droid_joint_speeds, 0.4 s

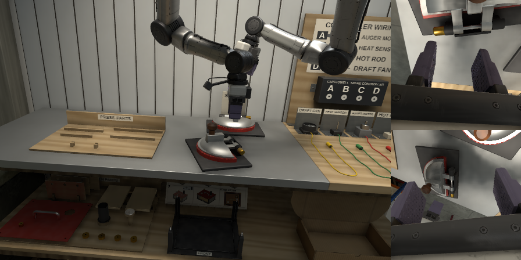R joints 25 18 -52 111 42 -98 36, 375 -18 290, -5 26 -96, 43 -86 -26, 94. L joints 49 11 -129 118 32 -78 -144, 128 27 171, 0 0 -100, 100 -4 0, 50. Torso joints 777. Base. Camera -750 158 433, 94 0 -35, 2 -100 5

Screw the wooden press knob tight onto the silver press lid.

[0.00, 0.00, 0.00, 0.00, 0.00, 0.00, 0.00, 0.00, -0.24, -0.41, 0.30, -0.30, 0.15, -0.28, 0.31, 0.47, -0.002, 0.000, 0.000, 0.000]
